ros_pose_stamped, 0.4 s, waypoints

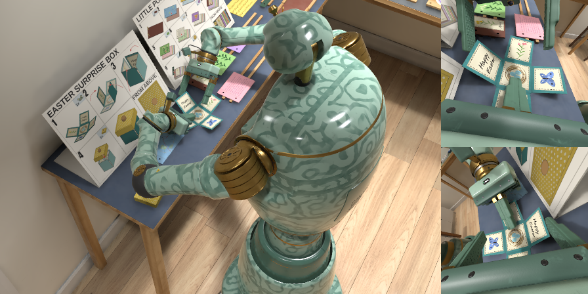R 508 -102 62, -18 78 -60, 93 -7 -36, 110. L 481 -57 16, -6 -82 -57, -100 7 1, 0. Base. Camera -326 817 1464, 36 -47 -81, -79 -62 0
right_pose: {position: {x: 0.5082, y: -0.1022, z: 0.0621}, orientation: {x: -0.705, y: -0.550, z: -0.191, w: 0.405}}
right_gripper: {position: 0.1100}
left_pose: {position: {x: 0.4812, y: -0.0565, z: 0.0163}, orientation: {x: 0.607, y: -0.645, z: 0.314, w: 0.341}}
left_gripper: {position: 0.0000}
base: {forward: 0.0000, left: 0.0000, turn_left: 0.000}

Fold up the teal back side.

right_pose: {position: {x: 0.4767, y: -0.0954, z: 0.0638}, orientation: {x: -0.686, y: -0.588, z: -0.255, w: 0.345}}
left_pose: {position: {x: 0.4812, y: -0.0562, z: 0.0145}, orientation: {x: 0.609, y: -0.648, z: 0.309, w: 0.338}}
base: {forward: 0.0002, left: -0.0001, turn_left: 0.000}
